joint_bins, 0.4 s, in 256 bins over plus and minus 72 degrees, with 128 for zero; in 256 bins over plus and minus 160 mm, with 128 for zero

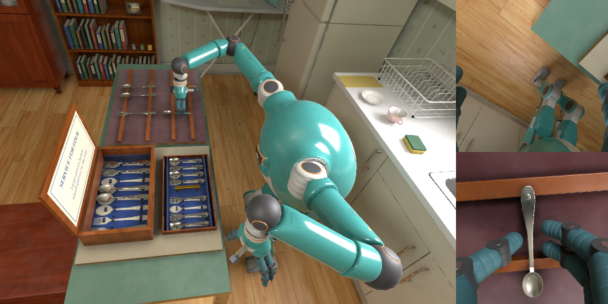R joints 104 97 -73 109 104 -84 -53, 472 -355 41, 0 6 -100, 1 100 6, 18, tips 0 -18 145, 12 17 147, -12 17 147. L joints 122 126 -68 120 -62 108 -28, 319 440 186, -1 0 -100, 57 -82 -1, 126, tips 0 75 145, 12 -74 147, -12 -74 147. Torso joints 365. Base. Camera 485 718 914, -17 -66 -73, -98 14 10

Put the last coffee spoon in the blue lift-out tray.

126 126 127 125 127 130 126 36 128 128 128 128 128 128 128 128 128 128 128 128 128 128 128 128 255 128 128 128 128 128 128 128 128 128 128 128 128 128
